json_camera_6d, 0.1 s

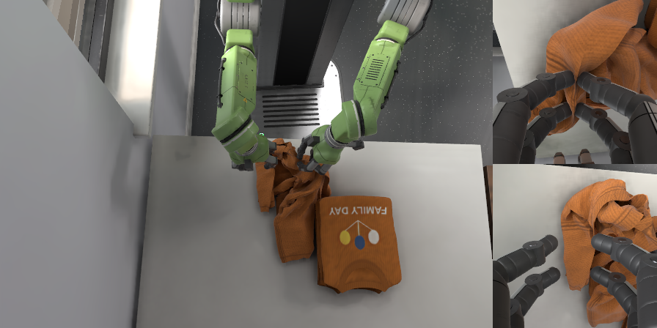R 27 -11 1135, 20 23 95, 98 -9 -18, 31, tips 18 -23 147, 18 24 147, -18 24 147, -18 -24 147. L 158 -7 1156, -31 36 88, 3 93 -37, 0, tips 17 9 146, 18 -7 146, -18 -9 147, -18 6 147. Base. Camera 1203, 0 -25 -97
{"right": {"position": [0.027, -0.011, 1.135], "rotation": [-0.047, -0.969, 0.243, 0.979, -0.093, -0.182], "gripper": 0.031, "thumb": [0.018, -0.023, 0.147], "index": [0.018, 0.024, 0.147], "middle": [-0.018, 0.024, 0.147], "ring": [-0.018, -0.024, 0.147]}, "left": {"position": [0.158, -0.007, 1.156], "rotation": [0.949, 0.087, 0.304, 0.032, 0.929, -0.368], "gripper": 0.000, "thumb": [0.017, 0.009, 0.146], "index": [0.018, -0.007, 0.146], "middle": [-0.018, -0.009, 0.147], "ring": [-0.018, 0.006, 0.147]}, "base": [0.000, 0.000, 0.000]}

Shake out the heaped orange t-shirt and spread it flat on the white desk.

{"right": {"position": [0.041, 0.004, 1.141], "rotation": [-0.030, -0.970, 0.242, 0.984, -0.070, -0.162], "gripper": 0.024, "thumb": [0.018, -0.022, 0.146], "index": [0.018, 0.022, 0.146], "middle": [-0.018, 0.022, 0.146], "ring": [-0.018, -0.022, 0.146]}, "left": {"position": [0.158, -0.006, 1.156], "rotation": [0.949, 0.087, 0.304, 0.033, 0.929, -0.367], "gripper": 0.000, "thumb": [0.019, -0.014, 0.133], "index": [0.018, 0.027, 0.125], "middle": [-0.018, 0.027, 0.124], "ring": [-0.018, -0.029, 0.124]}, "base": [0.000, 0.000, 0.000]}
